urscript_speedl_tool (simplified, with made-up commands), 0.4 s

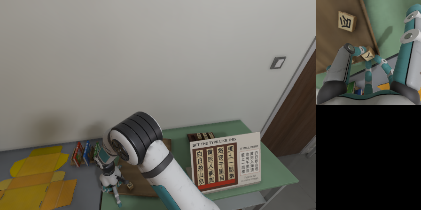R -242 841 404, 0 100 0, -98 0 -20, 28, tips 0 -21 146, 108 -35 134, 13 18 146, -13 18 146, -107 -35 135. Base. Camera 876, 0 58 81, 100 0 0

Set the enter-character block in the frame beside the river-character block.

speedl(in_tool([0.001, 0.000, -0.055, 0.00, 0.00, 0.00]), a=5)
rq_move(233)
set_thumb([0.000, 0.000, 0.000])
set_index([-0.007, 0.003, 0.006])
set_middle([0.000, 0.000, 0.000])
set_ring([0.000, 0.000, 0.000])
set_little([0.006, 0.003, 0.004])
set_base([0.000, 0.000, 0.000])
